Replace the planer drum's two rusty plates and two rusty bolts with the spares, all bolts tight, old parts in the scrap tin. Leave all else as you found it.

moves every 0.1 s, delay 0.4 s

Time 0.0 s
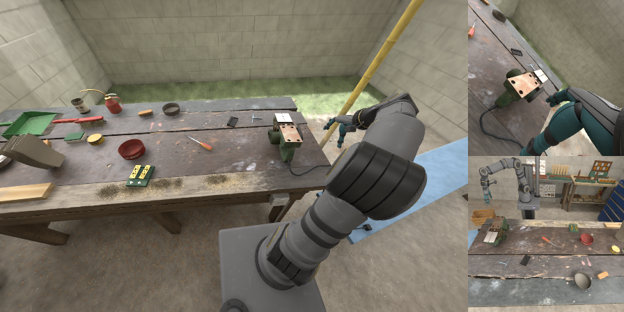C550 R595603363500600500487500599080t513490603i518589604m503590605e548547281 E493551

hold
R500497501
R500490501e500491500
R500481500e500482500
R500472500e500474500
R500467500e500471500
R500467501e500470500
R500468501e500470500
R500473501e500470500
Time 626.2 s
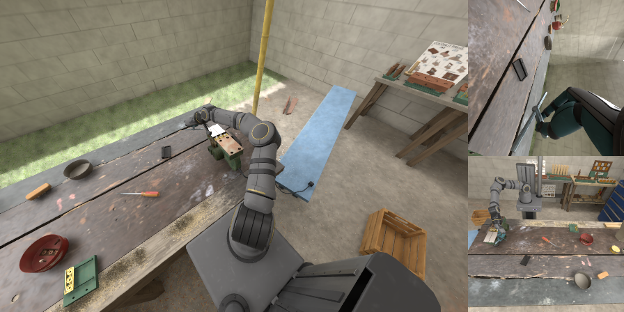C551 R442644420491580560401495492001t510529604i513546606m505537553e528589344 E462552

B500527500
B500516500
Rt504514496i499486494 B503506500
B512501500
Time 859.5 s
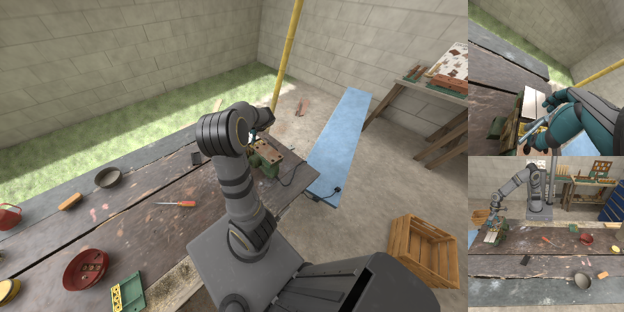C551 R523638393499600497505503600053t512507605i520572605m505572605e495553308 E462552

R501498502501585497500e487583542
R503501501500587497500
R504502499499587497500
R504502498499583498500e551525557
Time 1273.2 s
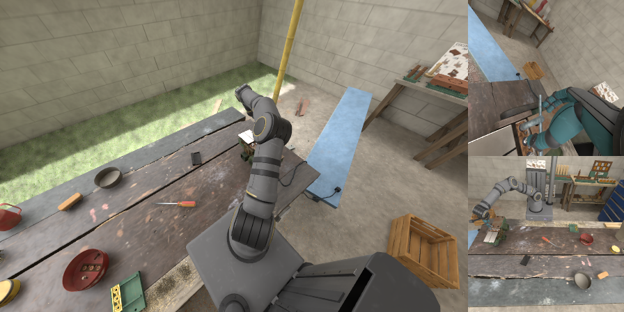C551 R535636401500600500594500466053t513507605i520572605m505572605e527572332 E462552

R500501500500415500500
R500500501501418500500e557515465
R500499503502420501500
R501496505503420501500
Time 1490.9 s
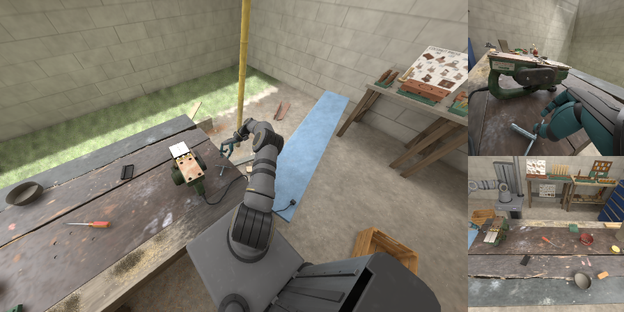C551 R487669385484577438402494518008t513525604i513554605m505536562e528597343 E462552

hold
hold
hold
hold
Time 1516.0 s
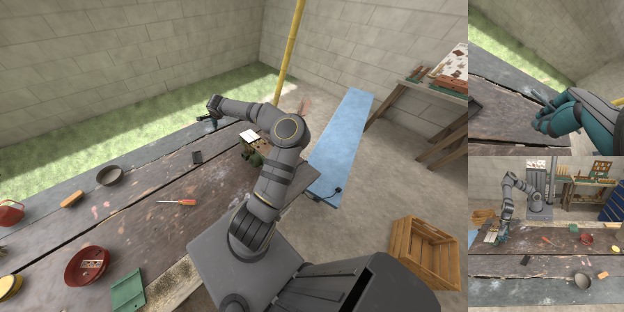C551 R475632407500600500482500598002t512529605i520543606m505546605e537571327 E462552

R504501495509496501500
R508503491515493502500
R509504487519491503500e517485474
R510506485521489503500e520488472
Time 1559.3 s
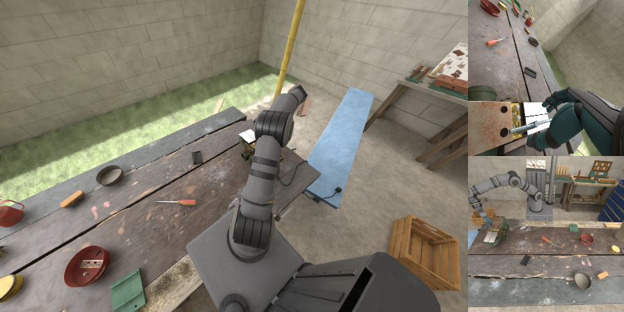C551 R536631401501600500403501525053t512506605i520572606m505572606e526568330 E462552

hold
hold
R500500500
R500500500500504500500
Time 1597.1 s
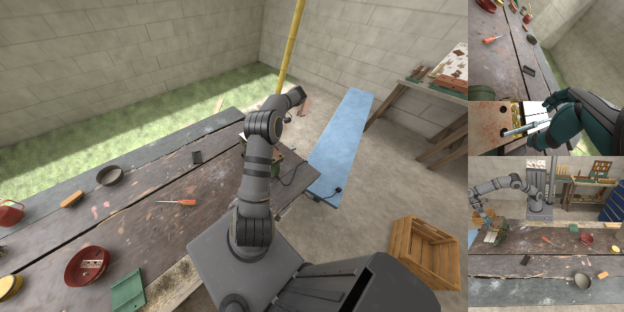C551 R536632401501600501404501527053t512506605i520572606m505572606e520570332 E462552

hold
hold
R499500501500525500500e485483490
R498500502500550500500
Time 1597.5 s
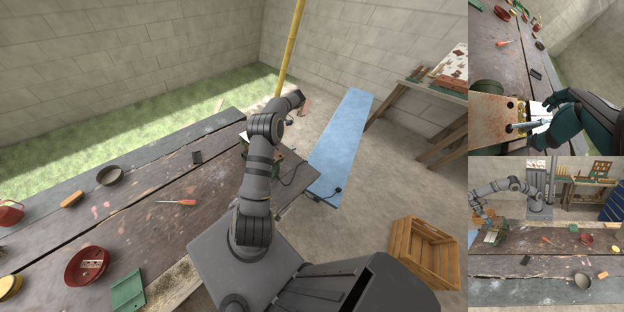C551 R536636401500600500402500519053t512506605i520572606m505572606e521573334 E462552

R498499502500572500500
R498499501500581500500
R499499500500584500500
R499500500500585500500e456472459
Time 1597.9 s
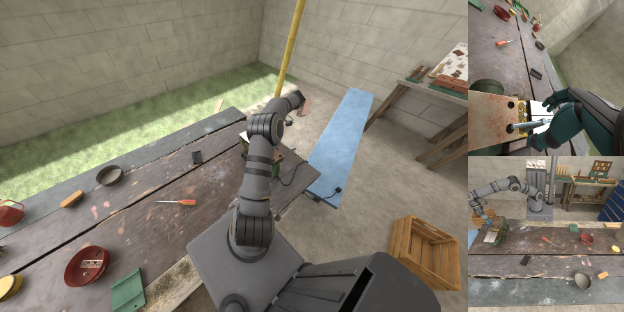C551 R536637400500600500403500523053t512506605i520572606m505572606e521572334 E462552

R500501500500584500500
R500501501501582500500e431509486
R501499503502580499500
R501496505502580498500
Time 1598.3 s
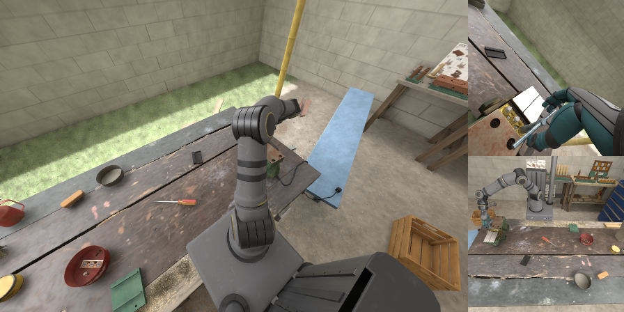C551 R536637402500600499446501584053t512506605i520572606m505572606e510560323 E462552

R500492506502581497500
R499492506502583496500
R499494504501585496500
R500498502500587496500e506574542
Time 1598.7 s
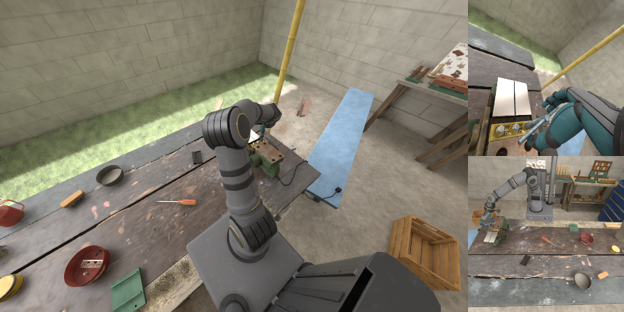C551 R536639401498600497529504596053t512506605i520572606m505572606e493559317 E462552

R502501500499587497500
R503502499498587497500
R503502497498569498500
R503501496498544498500
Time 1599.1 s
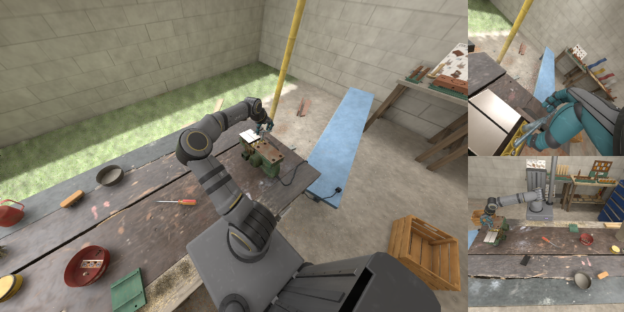C551 R536636403497600500591503542053t512506605i520572606m505572606e471584324 E462552

R501500497498504499500e504505503
R498498499499467500500
R497495500499438500500
R496492499500423499500e442471455
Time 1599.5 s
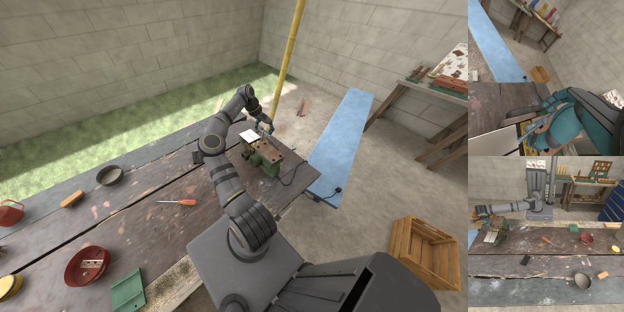C551 R537636403499600502590502457053t512506605i520572606m505572606e484597338 E462552

R497490497500417498500e456455451
R498490497500415497500e481436452
R499490496500414497500e514416455
R500492496500414498500e551403459
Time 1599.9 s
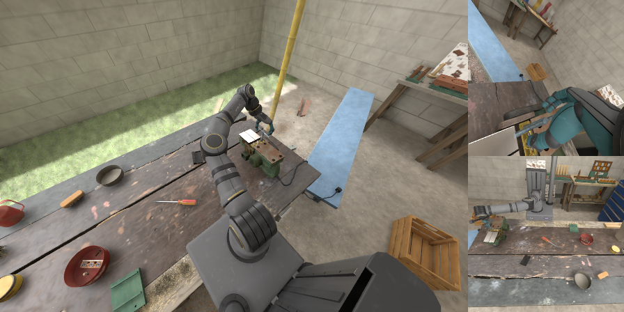C551 R537636403499600501595502468053t512506605i520572606m505572606e481597336 E462552

R500495495500414498500e583408466
R499495496501415498500e596429476
R499493498503414499500e589458490
R499490500504414500500e572486508
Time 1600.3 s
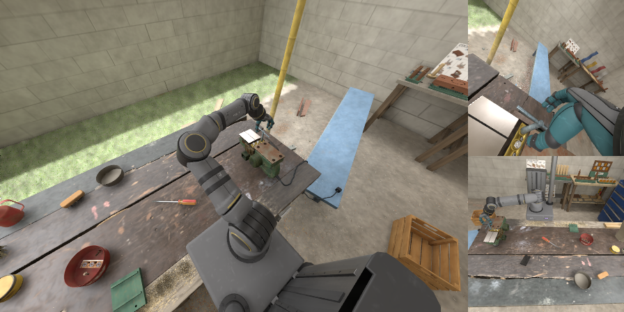C551 R536633403498600500585502552053t512506605i520572606m505572606e472580322 E462552

R500490501504413501500e557508526
R501493501503413501500e548525539
R502497499502413502500e545538546
R503499498501414502500
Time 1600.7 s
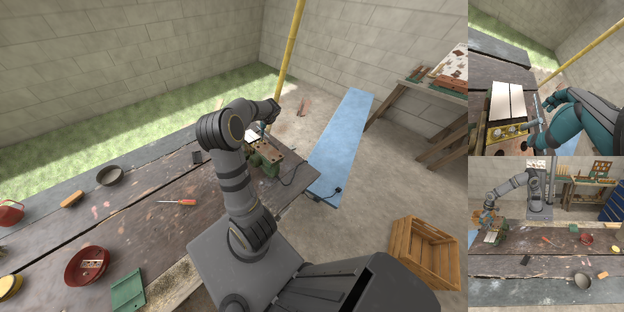C551 R536634401499600496514504599053t512506605i520572606m505572606e496557315 E462552

R503503497500431503500
R503508497499455502500
R502514497499478502500
R500517498
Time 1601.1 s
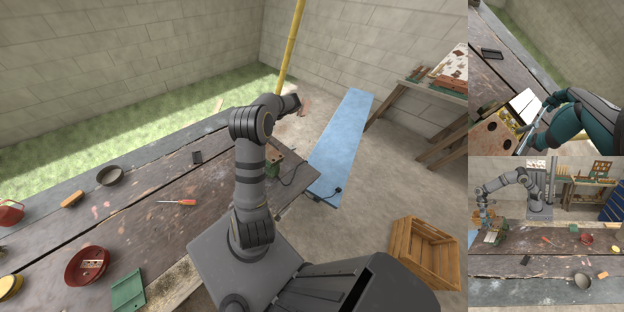C551 R536631401502600499431502572053t512506605i520572606m505572606e511561324 E462552

R499515499500515501500
R498510501500542500500
R498504501500565500500e468460468
R497501501500578500500e461457460
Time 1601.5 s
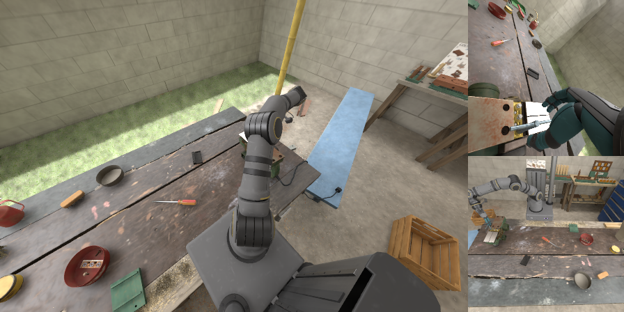C551 R536633401501600500402501521053t512506605i520572606m505572606e520572334 E462552

R499500500500583500500
R499500500500585500500
R500500500500584500500e452482466
R500501501501582500500
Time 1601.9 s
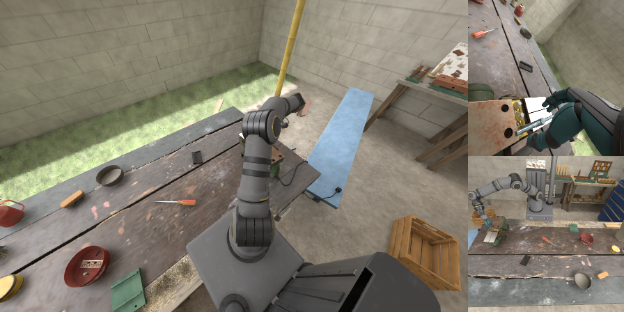C551 R536637401500600500413500548053t512506605i520572606m505572606e516567330 E462552

R501500502502581500500
R501497504502581499500
R501494506503581497500
R499492506502583496500e428599529
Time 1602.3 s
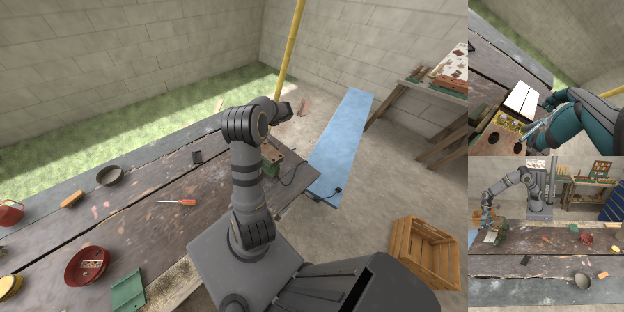C551 R536637401500600498480502598053t512506605i520572606m505572606e504557318 E462552

R499493505501584496500e461596535
R500497503500586497500e497581541
R501500501499587497500
R502502499499587497500
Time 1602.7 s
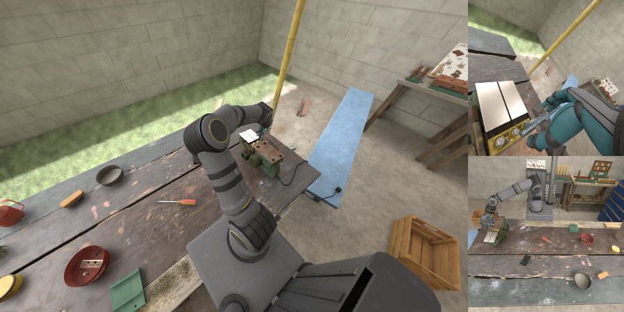C551 R537638401497600498560504580053t512506605i520572606m505572606e480568319 E462552

R503502497498576497500
R503501496498553498500
hold
hold
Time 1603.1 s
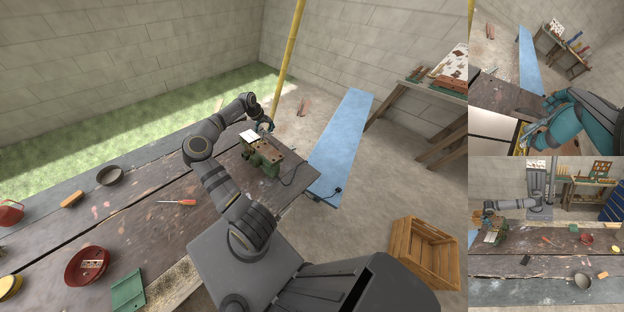C551 R537636403497600501600503505053t512506605i520572606m505572606e473593330 E462552

hold
R500500499499501500500
hold
R499500500500489500500
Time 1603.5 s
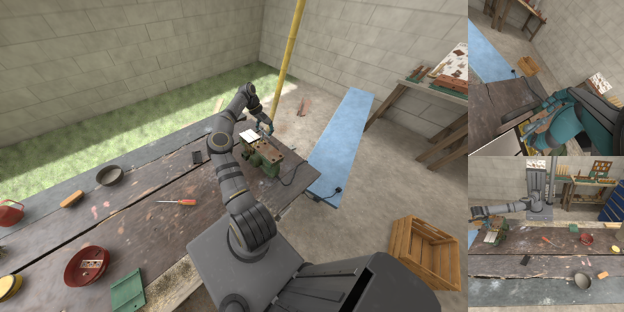C551 R537637402500600501583501444053t512506605i520572606m505572606e489598341 E462552

R498499501500465500500e460496481
R497496501500442500500
R497492500500425500500e438477456
R497489499500418499500
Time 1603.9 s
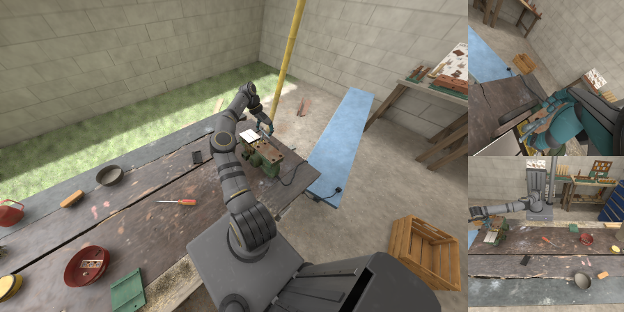C551 R537637402500600500580500441053t512506605i520572606m505572606e490598341 E462552

R498488497500415498500
R499489497501414497500
R500491496501414497500
R500494495501415498500e573405463
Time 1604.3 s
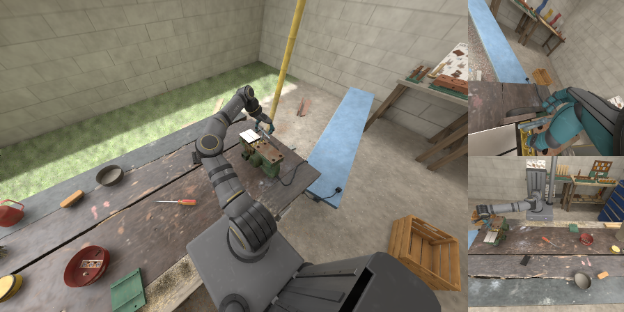C551 R537636403498600501598502482053t512506605i520572606m505572606e477595334 E462552

R499496496501415498500e593423472
R499494497502415499500e591451486
R499492499503414499500e577479504
R500490500504413500500e560502521
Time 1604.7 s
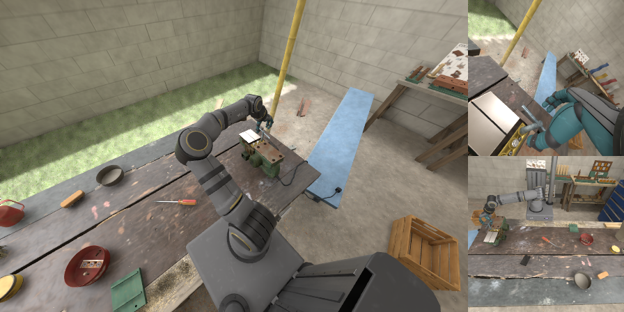C551 R536633403498600499576502565053t512506605i520572606m505572606e474575321 E462552

R501492500504413502500e550520535
R502496500502413502500
R503498499501413503500
R503502497500425503500
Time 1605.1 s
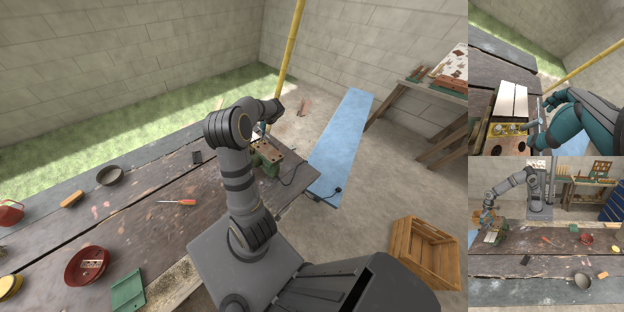C551 R536633401500600496498504600053t512506605i520572606m505572606e499556316 E462552

R503506497500448503500
R502512497
R501516498
R499516499499507500500
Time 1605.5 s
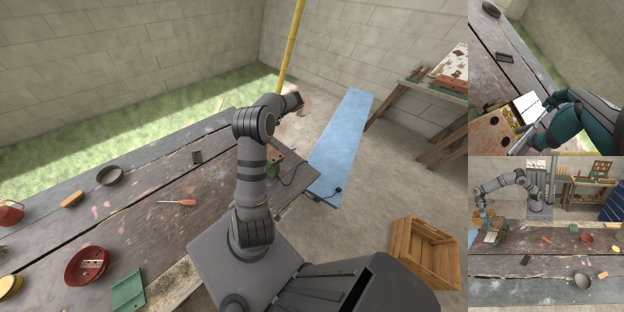C551 R536631401503600500420502561053t512506605i520572606m505572606e513563327 E462552

R499511501500534500500e482480487
R498506501500558500500e470464473
R497501501500575500500e462456462
R498500500500582500500
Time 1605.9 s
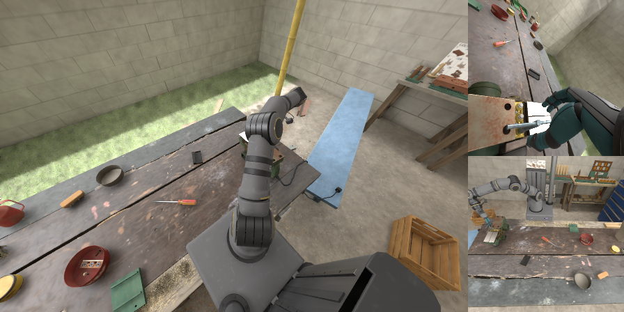C551 R536634401500600501402500520053t512506605i520572606m505572606e521572334 E462552

R499500500500585500500
R500500500500585500500e455477463
R500501500500583500500
R500500502501581500500e423520492
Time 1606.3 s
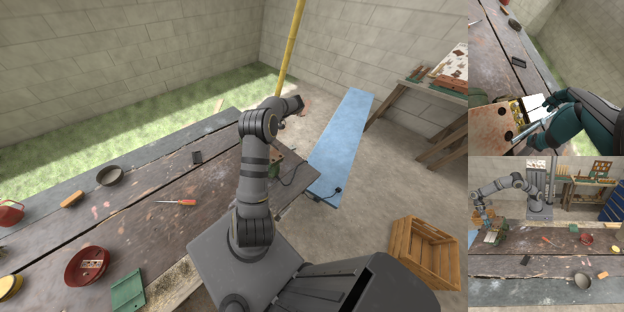C551 R536637401501600500420500560053t512506605i520572606m505572606e514565329 E462552

R501498504502580499500
R500495506503581498500
R500492506503582496500
R499493505502584496500
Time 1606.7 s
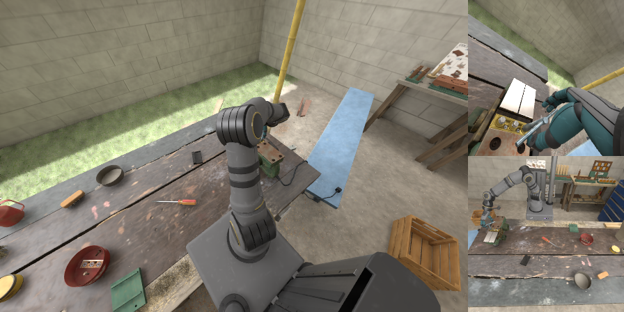C551 R536638401500600497496503600053t512506605i520572606m505572606e501557317 E462552

R500496503501586496500
R501499501499587497500e521566545
R502501500498587497500
R503502498498582498500
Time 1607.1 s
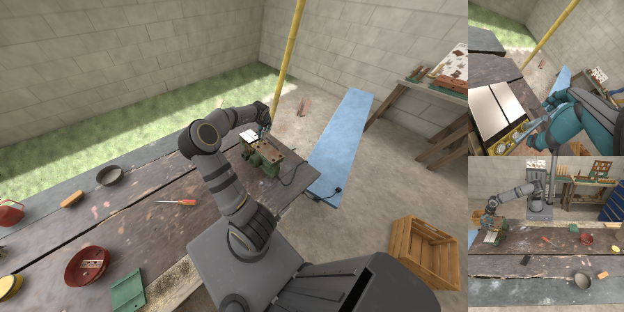C551 R537638402497600498571504570053t512506605i520572606m505572606e476574321 E462552

R503502496498560498500
hold
R501500496498516499500
hold
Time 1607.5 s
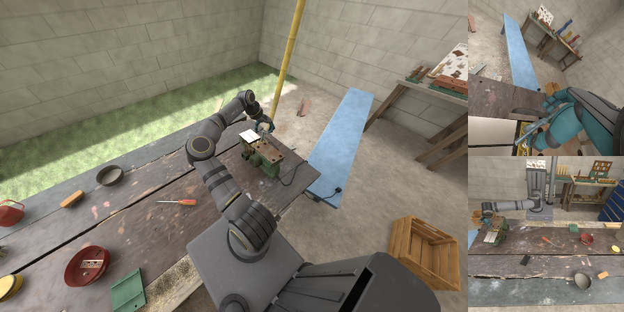C551 R537636403498600502599503489053t512506605i520572606m505572606e476595333 E462552

hold
R500500500
hold
hold
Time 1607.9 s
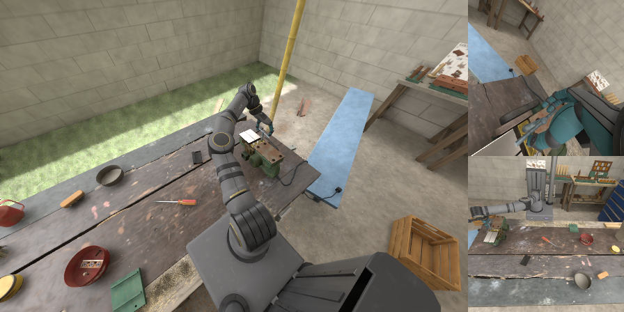C551 R537637402500600501581501442053t512506605i520572606m505572606e489599341 E462552

R499499501500475500500
R498497502500450500500e447492472
R497494501500428500500
R497490499500419499500e442469452
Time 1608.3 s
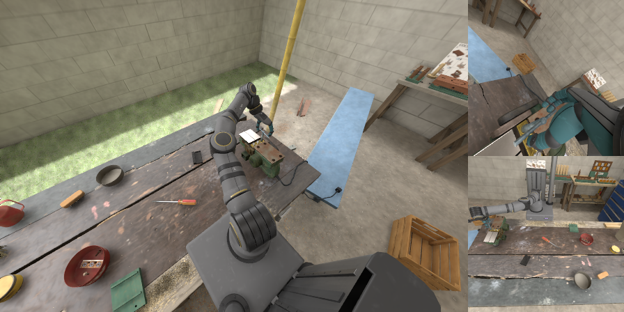C551 R537637402500600500580500440053t512506605i520572606m505572606e490599341 E462552

R498488497500415498500e461450450
R499489496501414498500e488430452
R499490495501414498500e522410456
R500492495501415498500
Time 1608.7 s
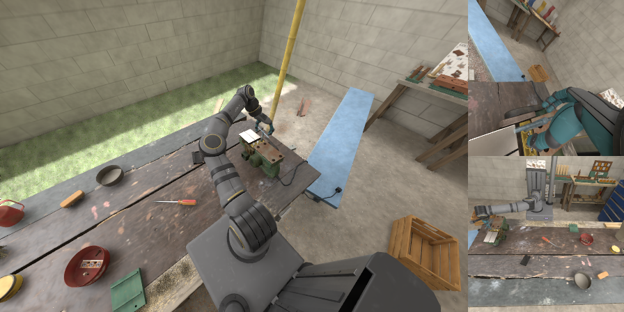C551 R537637403498600501596502473053t512506605i520572606m505572606e479597336 E462552

R500495495501415498500
R499495497502415498500
R499493499503414499500e585467496
R499490500504413500500e566494514
